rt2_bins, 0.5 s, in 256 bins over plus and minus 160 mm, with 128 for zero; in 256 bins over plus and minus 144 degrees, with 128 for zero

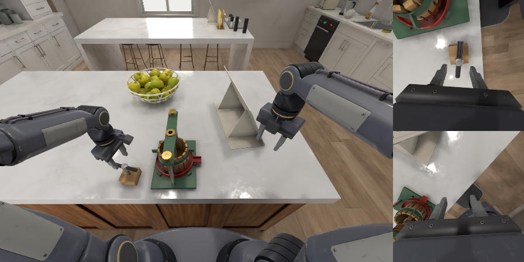R 381 -238 278, 0 0 -100, -72 -70 0, 53. L 390 301 153, 0 0 -100, -96 28 0, 53. Base. Head 0 47. Camera 52 0 683, 68 0 -73, 0 -100 0

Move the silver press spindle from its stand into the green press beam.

0 128 128 128 128 128 128 131 127 126 100 128 128 128 133 128 128 128 128 128
